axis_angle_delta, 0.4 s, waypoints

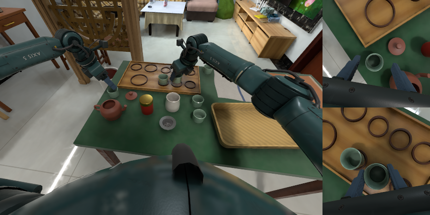R 656 11 56, 30 28 -91, 71 -71 1, 50. L 536 304 83, 24 -24 -94, -71 -71 1, 72. Base. Head 8 50. Camera 106 11 459, 64 9 -76, 14 -99 0

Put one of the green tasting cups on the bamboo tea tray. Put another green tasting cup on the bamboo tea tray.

right position: 0.0 0.0 -0.4; rotation: 0.98 -0.06 -0.19 0.4; gripper: 4.8
left position: 0.0 0.0 -0.8; rotation: -0.87 0.16 0.47 0.4
base: 0.0 0.0 0.0
head: -0.1 -0.2
